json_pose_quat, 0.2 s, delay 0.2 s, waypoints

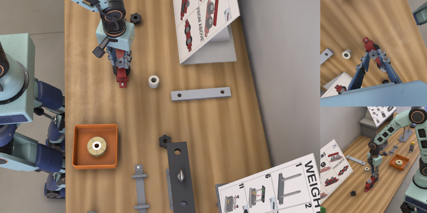R 374 68 73, 0 0 -100, -93 37 0, 31. Base. Camera 426 -569 1183, 5 39 -92, 100 -10 1
{"arm": {"position": [0.374, 0.068, 0.073], "rotation": [0.000, -0.561, 0.828, 0.000], "gripper": 0.031}, "base": [0.000, 0.000, 0.000]}

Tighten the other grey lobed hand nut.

{"arm": {"rotation": [-0.001, -0.715, 0.699, -0.005], "gripper": 0.043}, "base": [0.000, 0.000, 0.001]}
